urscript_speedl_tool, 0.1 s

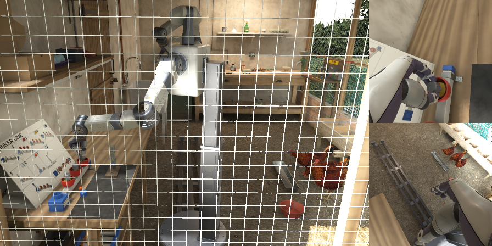R -141 221 2011, -34 92 19, 82 18 55, 96, tips 15 -12 123, 21 106 124, 4 106 125, -13 107 122, -28 104 102. L -519 621 1371, 0 100 -1, 60 -1 -80, 20, tips 15 -30 124, 24 -64 125, 6 -64 125, -10 -42 56, -22 -42 51. Base. Camera 1571, 0 31 95, 100 -1 0

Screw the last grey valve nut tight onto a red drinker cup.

speedl(in_tool([0.000, 0.000, 0.000, 0.00, 0.00, 0.00]), a=5) # right
rq_move(0) # right
set_thumb([0.000, 0.000, 0.000]) # right
set_index([0.000, 0.000, 0.000]) # right
set_middle([0.000, 0.000, 0.000]) # right
set_ring([0.000, 0.000, 0.000]) # right
set_little([0.000, 0.000, 0.000]) # right
speedl(in_tool([0.000, 0.000, 0.000, 0.03, 0.01, 1.85]), a=5) # left
rq_move(242) # left
set_thumb([0.000, 0.000, 0.000]) # left
set_index([0.000, 0.000, 0.000]) # left
set_middle([0.000, 0.000, 0.000]) # left
set_ring([0.000, 0.000, 0.000]) # left
set_little([0.000, 0.000, 0.000]) # left
set_base([0.000, 0.000, 0.00])
